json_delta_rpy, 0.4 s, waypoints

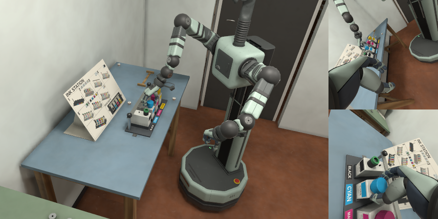R 547 -53 941, 0 -1 -100, 100 3 0, 48, tips 13 8 105, 20 69 106, 5 69 106, -9 35 51. L 454 429 1011, 0 0 -100, 0 100 0, 39, tips 13 -14 105, 20 -65 105, 5 -65 105, -8 -34 56. Base. Camera 1071 1144 1864, -37 -72 -59, -91 41 7

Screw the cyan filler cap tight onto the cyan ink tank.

{"right": {"position": {"x": 0.4, "y": 0.2, "z": 0.3}, "rotation": {"roll": 0.9, "pitch": -0.2, "yaw": 49.0}, "thumb": {"thumb_x": -0.4, "thumb_y": 0.6, "thumb_z": 0.0}, "middle": {"middle_x": 0.0, "middle_y": 0.5, "middle_z": -0.8}, "ring": {"ring_x": 0.0, "ring_y": -1.0, "ring_z": 4.0}}, "left": {"position": {"x": 0.1, "y": -0.1, "z": -0.2}, "rotation": {"roll": 0.1, "pitch": 0.0, "yaw": 0.0}, "grip": 0.47, "thumb": {"thumb_x": 0.2, "thumb_y": 0.1, "thumb_z": -0.1}, "index": {"index_x": 0.0, "index_y": -0.5, "index_z": 0.0}, "middle": {"middle_x": -0.2, "middle_y": -0.1, "middle_z": 0.1}, "ring": {"ring_x": 0.0, "ring_y": 0.0, "ring_z": 0.1}}}
